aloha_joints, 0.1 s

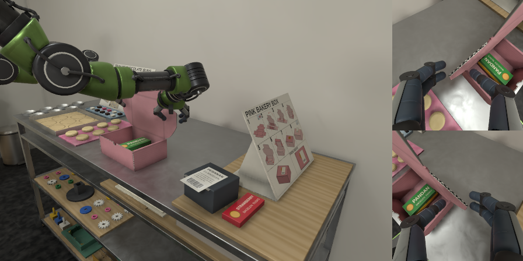R joints 5 35 53 54 -104 23, 707 -113 179, 42 53 -74, 79 -62 0, 44, tips 0 -31 145, 12 30 147, -12 30 147. L joints 13 22 75 56 -103 34, 667 195 180, 54 -40 -74, -60 -80 0, 44, tips 0 31 145, 12 -30 146, -12 -29 146. Torso joints 747. Base. Camera 190 -832 463, 62 70 -35, 76 -65 2
[0.234, 0.383, 1.301, 0.980, -1.796, 0.592, 0.35, 0.000, 0.031, 0.145, 0.012, -0.030, 0.146, -0.012, -0.029, 0.146, 0.092, 0.613, 0.926, 0.937, -1.811, 0.397, 0.35, 0.000, -0.031, 0.145, 0.012, 0.030, 0.147, -0.012, 0.030, 0.147, 0.747, 0.000, 0.000, 0.000]

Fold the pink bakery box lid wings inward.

[0.234, 0.382, 1.301, 0.980, -1.796, 0.592, 0.33, 0.000, 0.029, 0.145, 0.012, -0.027, 0.147, -0.012, -0.028, 0.146, 0.093, 0.612, 0.929, 0.938, -1.813, 0.399, 0.33, 0.000, -0.028, 0.145, 0.012, 0.027, 0.147, -0.012, 0.028, 0.147, 0.747, 0.000, 0.000, 0.000]
